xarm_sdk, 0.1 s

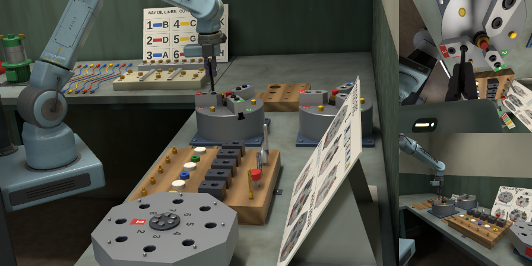R 552 -126 195, 0 0 -100, 80 -61 0, 7. Base. Camera -163 -1643 622, 37 86 -35, 90 -42 -9
arm.set_servo_cartesian([551.5, -126.0, 194.8, 179.8, 0.0, 52.7])
arm.set_gripper_position(87)
base.move(0.0, 0.0, 0.0)

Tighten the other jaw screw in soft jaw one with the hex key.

arm.set_servo_cartesian([554.6, -125.2, 195.7, 179.6, 0.4, 80.6])
arm.set_gripper_position(0)
base.move(-0.1, -0.1, 0.0)
